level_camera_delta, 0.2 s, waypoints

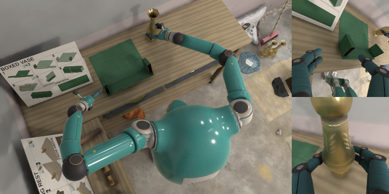R 73 1241 859, -64 50 58, 67 -1 74, 64, tips 0 -45 146, 12 36 146, -12 36 146. L -262 1179 385, 17 77 62, 77 -50 41, 92, tips 0 55 146, 12 -54 147, -12 -54 146. Base. Camera 1325, 2 95 30, 100 -3 0

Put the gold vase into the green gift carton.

R500500499500500500484t500533492i500473493m500472493 L500500500500500500501t500500500i500500500m500500500 B500500500
